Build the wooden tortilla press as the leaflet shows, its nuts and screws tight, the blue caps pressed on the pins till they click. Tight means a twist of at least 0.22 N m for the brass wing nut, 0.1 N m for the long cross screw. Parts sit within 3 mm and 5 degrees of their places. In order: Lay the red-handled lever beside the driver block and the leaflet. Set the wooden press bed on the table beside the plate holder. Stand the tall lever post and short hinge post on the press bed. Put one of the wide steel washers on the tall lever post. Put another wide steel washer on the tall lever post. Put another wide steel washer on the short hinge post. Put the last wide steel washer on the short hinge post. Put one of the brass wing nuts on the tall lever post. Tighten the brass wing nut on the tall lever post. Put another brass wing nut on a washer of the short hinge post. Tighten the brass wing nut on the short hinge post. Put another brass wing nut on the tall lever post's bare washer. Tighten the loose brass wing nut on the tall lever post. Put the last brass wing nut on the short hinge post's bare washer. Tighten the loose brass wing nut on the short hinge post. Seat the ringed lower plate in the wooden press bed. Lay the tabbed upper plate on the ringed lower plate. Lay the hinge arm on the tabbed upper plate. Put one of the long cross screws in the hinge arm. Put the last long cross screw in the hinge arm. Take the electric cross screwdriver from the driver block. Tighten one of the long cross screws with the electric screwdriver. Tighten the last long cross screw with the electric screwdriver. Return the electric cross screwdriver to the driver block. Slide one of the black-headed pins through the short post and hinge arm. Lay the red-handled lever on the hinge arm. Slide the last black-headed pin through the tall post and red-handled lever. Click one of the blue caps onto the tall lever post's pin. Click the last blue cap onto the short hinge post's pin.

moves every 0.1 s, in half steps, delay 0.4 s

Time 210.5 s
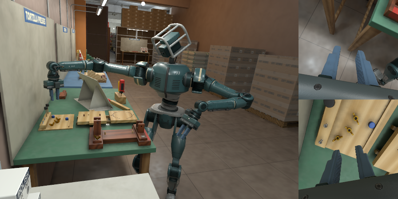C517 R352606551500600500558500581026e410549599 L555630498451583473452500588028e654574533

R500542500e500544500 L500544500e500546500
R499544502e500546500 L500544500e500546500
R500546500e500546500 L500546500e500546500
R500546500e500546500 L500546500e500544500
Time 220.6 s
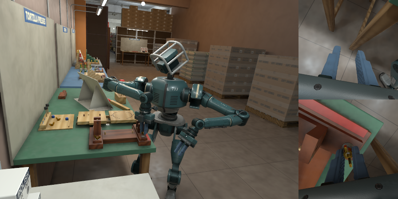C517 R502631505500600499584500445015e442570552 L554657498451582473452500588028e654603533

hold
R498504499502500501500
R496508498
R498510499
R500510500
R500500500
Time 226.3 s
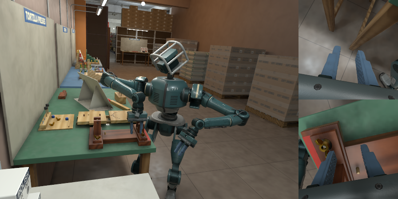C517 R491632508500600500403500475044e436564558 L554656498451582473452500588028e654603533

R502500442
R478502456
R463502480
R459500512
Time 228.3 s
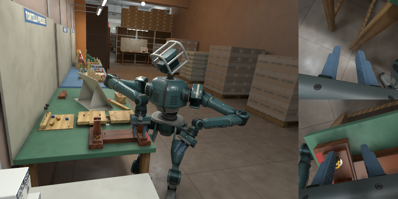C517 R494632498500600500403500474045e444566552 L555657498451582473452500588028e654603533

R511500538
R530500521
R548500503
R547500476
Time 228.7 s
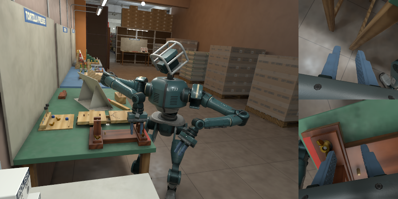C517 R491632508500600500403500475044e437564558 L554656498451582473452500588028e654603533

R530500457
R514500466
hold
hold
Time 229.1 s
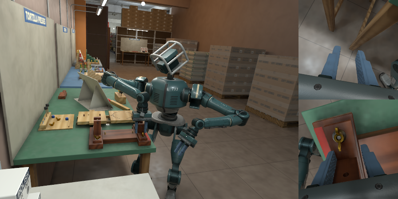C517 R498632511500600500403500474044e439563557 L555657498451582473452500588028e654603533

R500500500
R501502498500500500497
R501506498
R500512500
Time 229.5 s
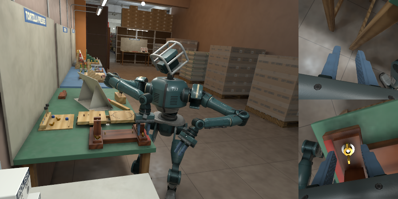C517 R501632505500600500403500474044e444564553 L554656498451582473452500588028e654603533

R500510500
hold
hold
R500500500500500500460
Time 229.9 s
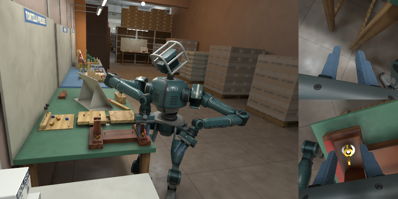C517 R501633505500600500403500474041e444564553 L554657498451582473452500588028e654603533

hold
hold
hold
hold
hold
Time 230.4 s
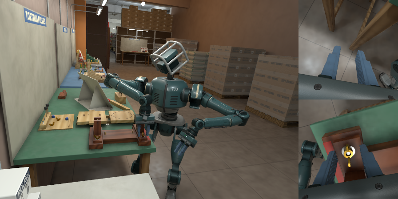C517 R501634505500600500403500474037e444564553 L554657498451582473452500588028e654603533

hold
hold
R500500500500540500500
R500500500500580500500e505482503
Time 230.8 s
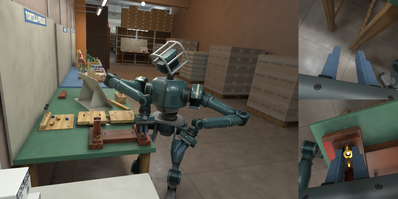C517 R501634505500600500403500474015e444564553 L554657498451582473452500588028e654603533

R500500500500594500500
R500500500500596500500
R500500500500596500500
R500500500500596500500
R500500500500598500500
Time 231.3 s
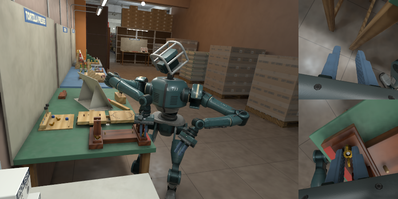C517 R501634505500600500401500511015e444563553 L554656498451582473452500588028e654603533

R500500500500598500500e511476504
R500500500500598500500
R500500500500588500500
R499500502500556500500
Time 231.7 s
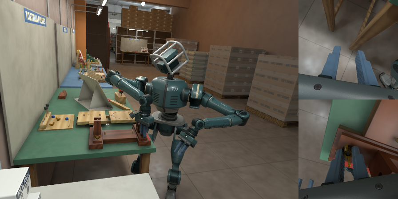C517 R501634505500600500431500573015e446560553 L555657498451582473452500588028e654603533

hold
hold
R499500502503504499500
hold
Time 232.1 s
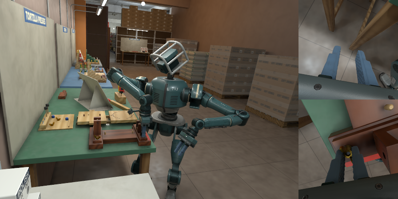C517 R501634505500600499489501599014e448555554 L554657498451582473452500588028e654603533

hold
R499500502502504501510 L515496497503496499497
R499500502502502501509 L536492492505492498500
R502500501501502498500 L562486486511488497500
R500498500 L584482480515482494500
R500490500 L599478477516478495500
